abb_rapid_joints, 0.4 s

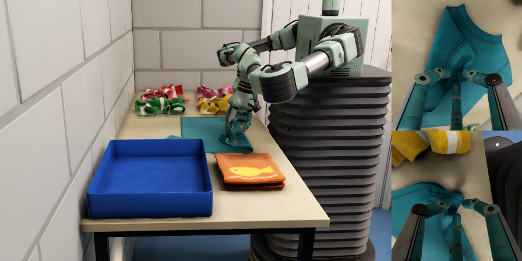R joints 69 29 -83 134 -150 125 110, 325 -92 51, 0 0 -100, -64 77 0, 26, tips 0 -21 146, 18 10 146, -18 11 146. L joints 72 42 -88 134 -159 114 110, 403 160 50, 25 1 -97, 53 84 15, 26, tips 0 21 147, 18 -11 146, -18 -11 147. Torso joints 323. Base. Camera 619 1540 506, -6 -95 -31, -100 6 1
T_ROB_R: MoveAbsJ [68.7,28.8,-83.3,134.0,-149.9,124.7,109.5], vmax, fine, tool0;
T_ROB_R: g_MoveTo 26.0;
T_ROB_R: Set_thumb [0.0,-21.2,146.5];
T_ROB_R: Set_index [18.0,10.2,146.2];
T_ROB_R: Set_middle [-18.3,10.6,146.3];
T_ROB_L: MoveAbsJ [71.9,41.6,-87.7,134.1,-159.2,114.4,110.1], vmax, fine, tool0;
T_ROB_L: g_MoveTo 26.3;
T_ROB_L: Set_thumb [0.0,21.2,146.8];
T_ROB_L: Set_index [18.2,-10.5,146.5];
T_ROB_L: Set_middle [-18.4,-10.7,146.6];
Set_torso [322.6];
Set_base [0.0,0.0,0.0];

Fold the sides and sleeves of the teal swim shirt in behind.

T_ROB_R: MoveAbsJ [67.3,29.2,-85.3,132.9,-151.2,122.2,114.2], vmax, fine, tool0;
T_ROB_R: g_MoveTo 26.3;
T_ROB_R: Set_thumb [0.0,-20.8,146.0];
T_ROB_R: Set_index [18.3,10.4,146.3];
T_ROB_R: Set_middle [-18.6,10.9,146.4];
T_ROB_L: MoveAbsJ [70.6,41.6,-90.3,133.8,-163.3,112.1,117.0], vmax, fine, tool0;
T_ROB_L: g_MoveTo 26.4;
T_ROB_L: Set_thumb [0.0,21.3,146.8];
T_ROB_L: Set_index [18.3,-10.3,147.2];
T_ROB_L: Set_middle [-18.2,-10.0,147.3];
Set_base [0.2,0.0,0.0];
